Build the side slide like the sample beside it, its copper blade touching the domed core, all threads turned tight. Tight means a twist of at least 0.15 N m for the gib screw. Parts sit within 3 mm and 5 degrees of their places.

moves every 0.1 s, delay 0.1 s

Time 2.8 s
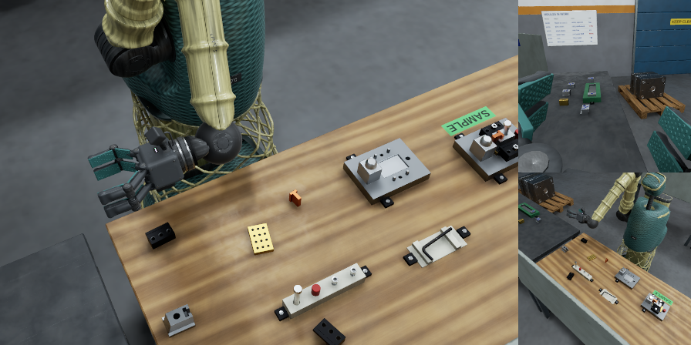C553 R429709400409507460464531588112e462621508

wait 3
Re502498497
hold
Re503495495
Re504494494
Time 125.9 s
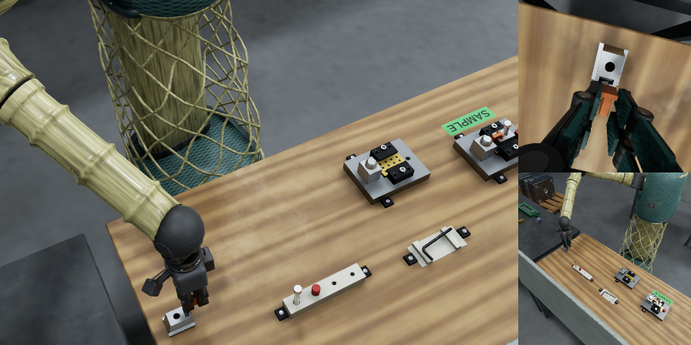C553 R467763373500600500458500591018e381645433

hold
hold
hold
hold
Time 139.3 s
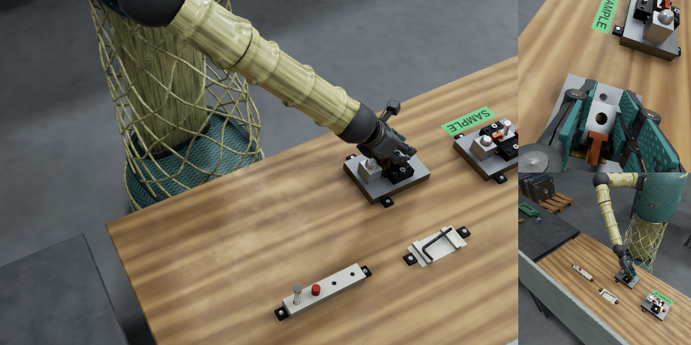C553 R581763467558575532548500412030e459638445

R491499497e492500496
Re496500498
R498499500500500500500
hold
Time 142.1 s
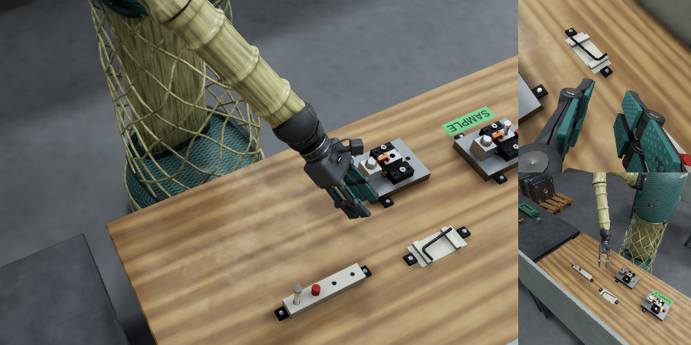C553 R552749419561574471457501410036e442612448

R482503468500519500500
R482504468500519500500
R481505468500519501500
R482507468499519501500
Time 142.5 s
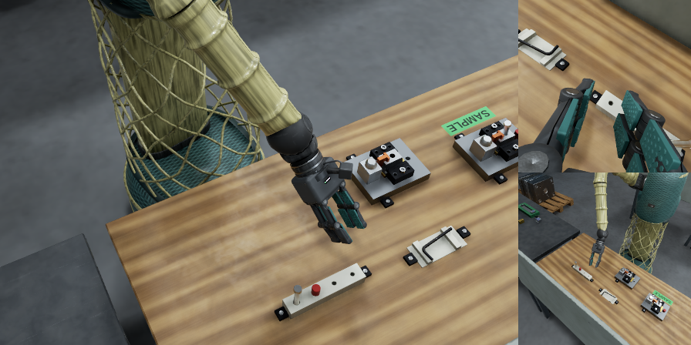C553 R542751403549574454430501428036e446610451

R483507469499520500500
R482509470500520500500e523504508
R482511469500519500500e526506509
R485513473500517501500e524510507
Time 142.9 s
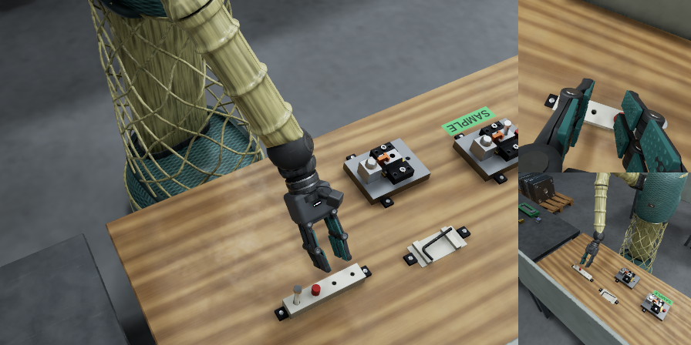C553 R534754389533574442413501451036e453611453

R488514479500515501500e521512505
R492510486499511500500e516510503
R497505495e508506501
Re503502501
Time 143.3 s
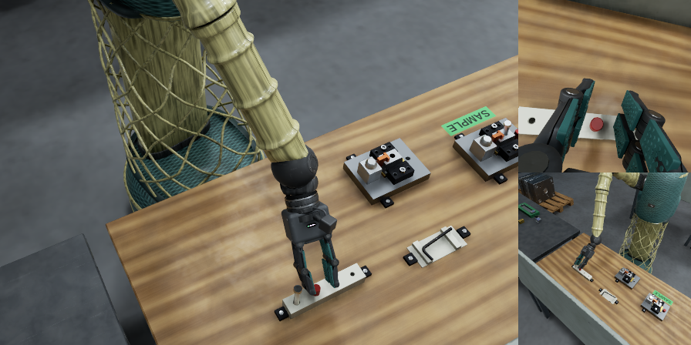C553 R529759381521574436405501469036e461615455

hold
hold
R501509499500500501494
R501517499
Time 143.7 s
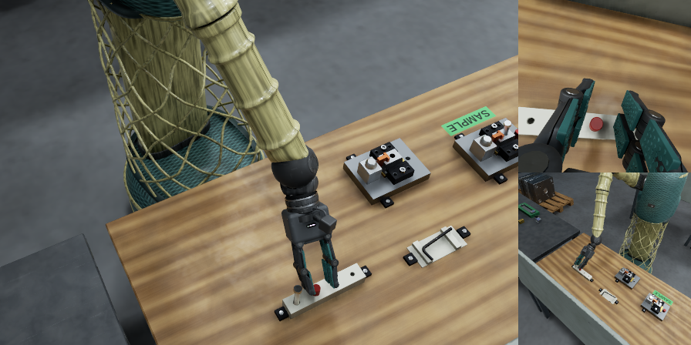C553 R529759381521574436405500469036e462615456

R501519499
R500515500
R500508501
hold
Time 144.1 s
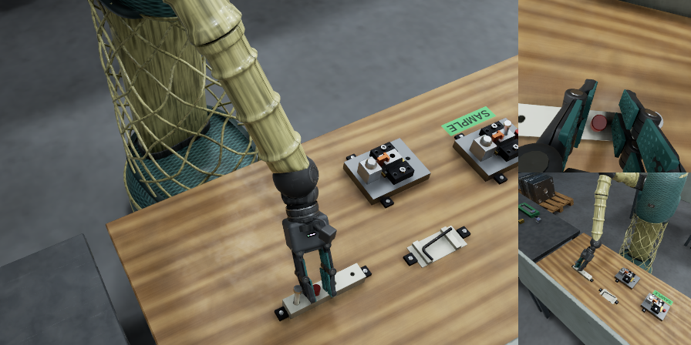C553 R529767380520574436405499469030e463621453

hold
hold
R500500500501500500470
hold
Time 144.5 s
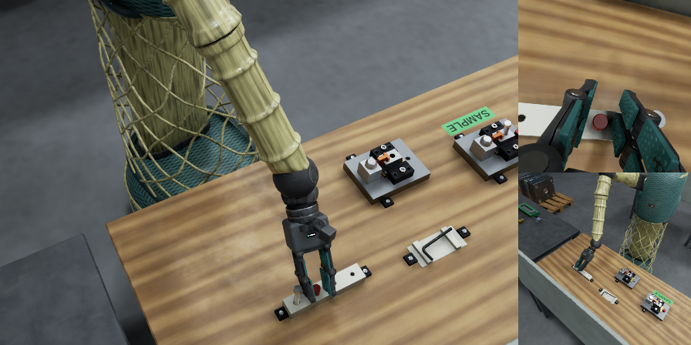C553 R529767380521574436405500469030e463622453

hold
hold
R500498500
R500490500
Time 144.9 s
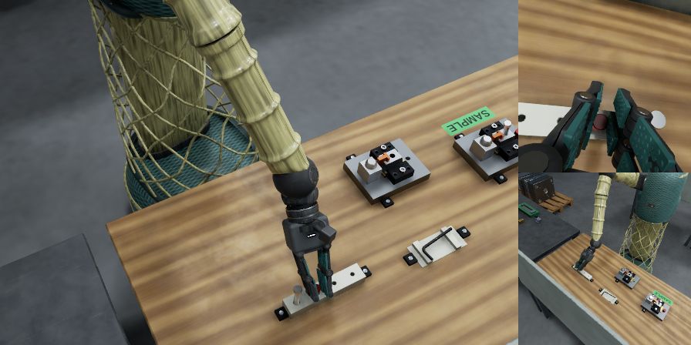C553 R529767380521575437405500469016e463622453

R501481502499499500500
R505473509499495500500
R510470516500489500500e488474506
R516473524500485500500e486476505
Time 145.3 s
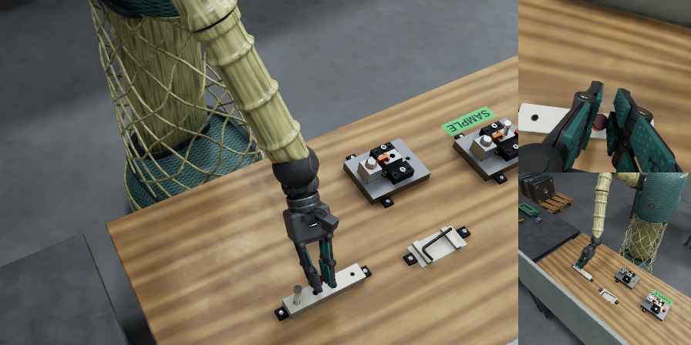C553 R530760382523574437406500466016e461616455

R522479532500482500500e484483501
R525484535500480500500e483488498
R526486536501480500500e484491497
R525488537501480499500e485495496
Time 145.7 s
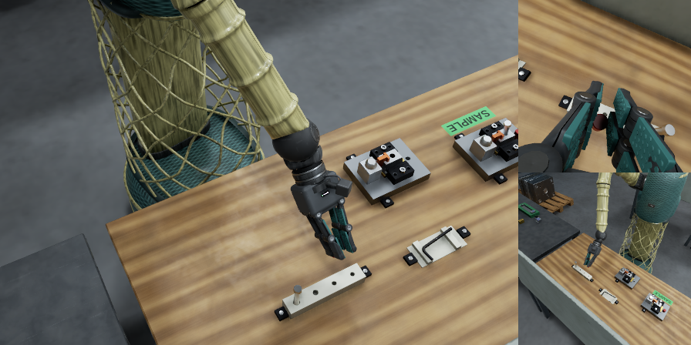C553 R540749396540574446420499440016e455608456

R525490538500480499500e487498496
R526492539500480500500e489500495
R526493538500480500500e492501495
R526493538500480500500
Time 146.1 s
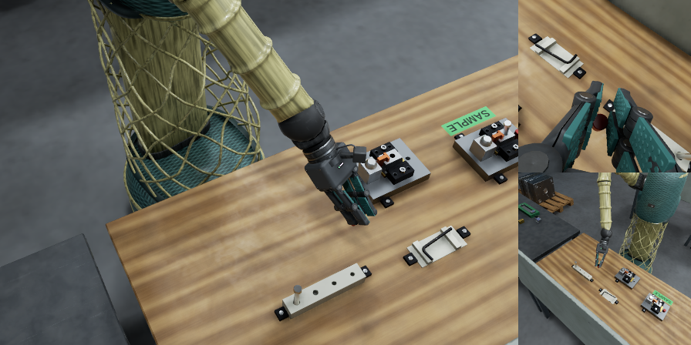C553 R551745413554574460441499420016e450606455

R526495539500480500500
R526496539501480499500
R526497538501480499500
R526498538500480500500
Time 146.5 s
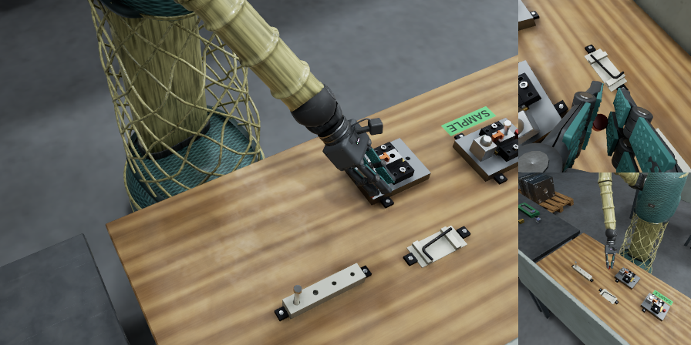C553 R563743429563574478467500406016e449607454

R526499539500480500500
R526501540501480500500
R525503539501480500500
R525504538500480499500
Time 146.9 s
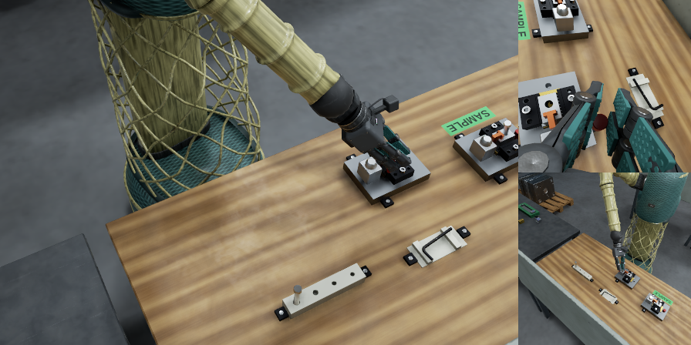C553 R574743446567574497496500400016e452611453

R525506538500480499500
R525510538500481500500
R524514537500481500500
R521522532500480500500e516536494
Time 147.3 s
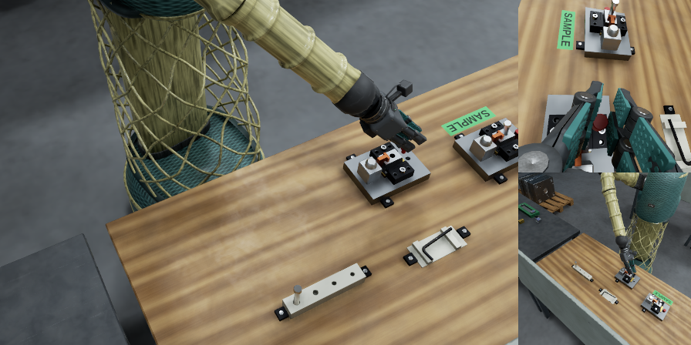C553 R583746461565574514521500402016e459619452

R516529525501481500500e513542491
R509531514501488499500
R504527505500495499500
R500516502
